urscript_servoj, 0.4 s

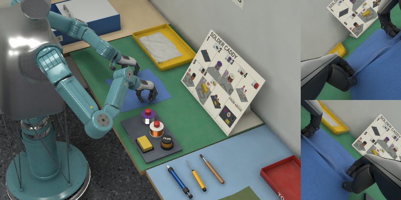R joints 29 56 -34 126 26 -75 54, 483 -282 16, 5 0 -100, 100 -6 5, 23, tips 16 25 124, 21 63 126, 4 64 125. L joints 66 -1 -80 91 15 -93 79, 492 -92 14, 6 0 -100, -100 5 -6, 8, tips 16 -39 121, 21 -60 123, 4 -65 124. Torso joints 239. Base. Camera -249 -1717 1475, 34 66 -67, 88 -47 0
servoj([0.5130, 0.9838, -0.5929, 2.2029, 0.4542, -1.3076, 0.9400]) # right
rq_move(193) # right
set_thumb([0.016, 0.025, 0.124]) # right
set_index([0.021, 0.063, 0.126]) # right
set_middle([0.004, 0.064, 0.125]) # right
servoj([1.1586, -0.0252, -1.3961, 1.5946, 0.2668, -1.6303, 1.3738]) # left
rq_move(233) # left
set_thumb([0.016, -0.039, 0.121]) # left
set_index([0.021, -0.060, 0.123]) # left
set_middle([0.004, -0.065, 0.124]) # left
set_torso([0.239])
set_base([0.000, 0.000, 0.0000])

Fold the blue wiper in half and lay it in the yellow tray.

servoj([0.4983, 0.9901, -0.5921, 2.2130, 0.4426, -1.3026, 0.9495]) # right
rq_move(232) # right
set_thumb([0.015, 0.034, 0.125]) # right
set_index([0.021, 0.056, 0.126]) # right
set_middle([0.004, 0.056, 0.125]) # right
servoj([1.1548, -0.0240, -1.3977, 1.6051, 0.2637, -1.6379, 1.3774]) # left
rq_move(251) # left
set_thumb([0.016, -0.043, 0.121]) # left
set_index([0.021, -0.056, 0.123]) # left
set_middle([0.004, -0.061, 0.124]) # left
